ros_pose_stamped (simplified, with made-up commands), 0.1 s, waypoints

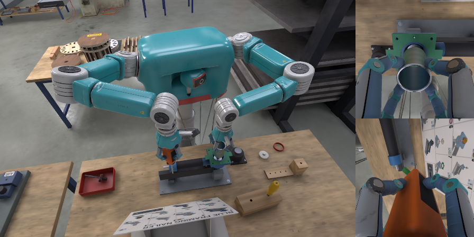R 443 -167 385, 0 -1 -100, 52 -86 1, 35, tips 0 -24 122, 24 0 122, 0 25 122, -24 0 122. L 386 58 263, 0 1 -100, 63 -77 0, 43, tips 0 28 123, 29 0 123, 0 -29 122, -27 0 123. Base. Camera 822 -202 962, -67 13 -73, 23 97 -5
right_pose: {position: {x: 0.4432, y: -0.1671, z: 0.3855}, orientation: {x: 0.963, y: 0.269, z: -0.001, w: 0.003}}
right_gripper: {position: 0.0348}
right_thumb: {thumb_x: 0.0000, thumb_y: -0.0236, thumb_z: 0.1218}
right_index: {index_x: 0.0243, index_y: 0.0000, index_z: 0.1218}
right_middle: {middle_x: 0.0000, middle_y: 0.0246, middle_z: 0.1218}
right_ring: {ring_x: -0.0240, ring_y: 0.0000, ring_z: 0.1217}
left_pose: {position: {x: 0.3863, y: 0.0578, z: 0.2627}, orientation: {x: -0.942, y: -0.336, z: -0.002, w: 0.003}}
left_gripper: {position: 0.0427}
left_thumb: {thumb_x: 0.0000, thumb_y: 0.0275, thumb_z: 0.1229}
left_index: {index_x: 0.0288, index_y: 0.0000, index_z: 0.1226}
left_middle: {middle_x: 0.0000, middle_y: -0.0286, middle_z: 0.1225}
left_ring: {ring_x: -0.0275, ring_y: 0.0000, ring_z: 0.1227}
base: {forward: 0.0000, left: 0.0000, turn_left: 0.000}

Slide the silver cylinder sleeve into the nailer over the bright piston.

right_pose: {position: {x: 0.4428, y: -0.1665, z: 0.3868}, orientation: {x: 0.962, y: 0.272, z: -0.002, w: 0.004}}
right_gripper: {position: 0.0205}
right_thumb: {thumb_x: 0.0000, thumb_y: 0.0084, thumb_z: 0.1008}
right_index: {index_x: -0.0187, index_y: -0.0040, index_z: 0.0878}
right_middle: {middle_x: 0.0010, middle_y: -0.0174, middle_z: 0.0887}
right_ring: {ring_x: 0.0180, ring_y: -0.0040, ring_z: 0.0887}
left_pose: {position: {x: 0.3868, y: 0.0575, z: 0.2548}, orientation: {x: -0.942, y: -0.336, z: -0.004, w: 0.004}}
left_gripper: {position: 0.0280}
left_thumb: {thumb_x: 0.0000, thumb_y: 0.0134, thumb_z: 0.1179}
left_index: {index_x: 0.0091, index_y: 0.0000, index_z: 0.1150}
left_middle: {middle_x: 0.0000, middle_y: -0.0106, middle_z: 0.1156}
left_ring: {ring_x: -0.0092, ring_y: 0.0000, ring_z: 0.1153}
base: {forward: 0.0000, left: 0.0000, turn_left: -0.001}
